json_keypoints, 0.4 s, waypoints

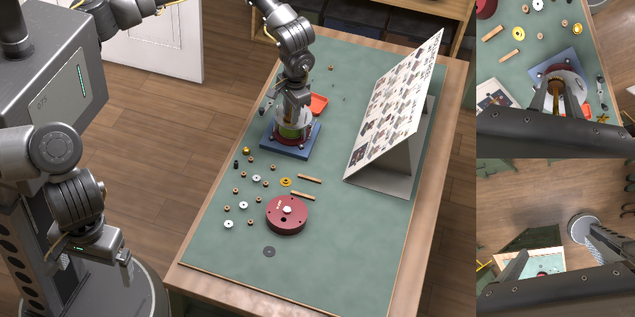R 440 -371 458, 0 0 -100, -99 -10 0, 110. L 552 430 140, 0 0 -100, -77 64 0, 31. Base. Camera 868 -813 1418, -23 61 -76, 93 37 2
{"right": {"points": [440.3, -370.7, 578.1, 505.1, -364.2, 458.2, 375.8, -377.8, 458.1]}, "left": {"points": [552.0, 429.7, 259.8, 532.3, 446.1, 139.8, 571.8, 413.0, 139.8]}, "base": [0.0, 0.0, 0.000]}

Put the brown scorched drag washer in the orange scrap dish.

{"right": {"points": [440.4, -370.9, 578.1, 505.1, -364.4, 458.1, 375.8, -377.9, 458.0]}, "left": {"points": [551.5, 439.6, 353.7, 535.9, 452.4, 233.6, 567.9, 426.3, 233.7]}}
